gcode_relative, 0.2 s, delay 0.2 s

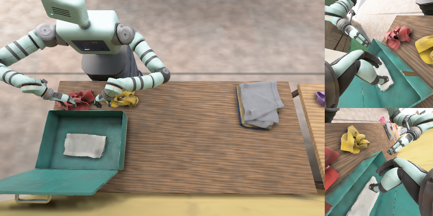R 491 -94 222, 26 0 -97, 0 100 0, 37, tips 12 15 105, 18 64 105, 4 64 105. L 491 106 223, 25 0 -97, 0 100 0, 36, tips 12 -15 104, 18 -64 105, 4 -64 106. Base. Camera 824 437 1135, -33 -1 -94, -1 100 -1

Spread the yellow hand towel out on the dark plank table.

T1 G91 G1 X0.5 Y0.1 Z-0.3 A0.1 B0.0 C0.1 S36.4
T2 G91 G1 X0.3 Y0.4 Z-0.2 A0.0 B0.0 C0.0 S36.9
M100 (base) -35.8 34.9 0.0
